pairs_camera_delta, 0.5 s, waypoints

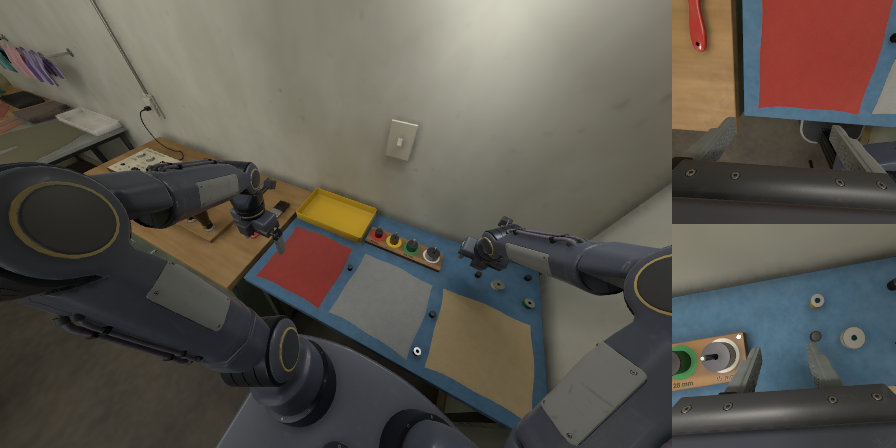R 430 112 708, 23 32 92, 84 41 -35, 52. L -204 50 638, 0 66 75, 88 35 -31, 110. Base. Camera 1541, 0 -66 -76

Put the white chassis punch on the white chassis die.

R: position x=+102 y=+69 z=-1 rotation rx=-0.1 ry=+3.3 rz=+3.9 | L: position x=+1 y=+0 z=+0 rotation rx=+0.1 ry=+0.0 rz=+0.0 | base forward=+0 left=+0 turn_left=+0.0
